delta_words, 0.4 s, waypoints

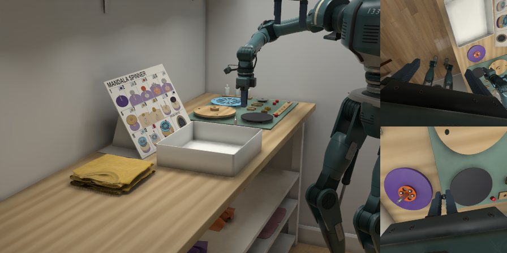R 227 570 2311, -1 100 1, 36 -1 93, 12. L 327 189 1892, 0 100 0, -52 0 86, 110. Base. Camera 668, 0 28 96, 100 0 0

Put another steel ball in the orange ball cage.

R left 78 up 1 near 109 tipaway 0 close 12 L right 0 B500500500
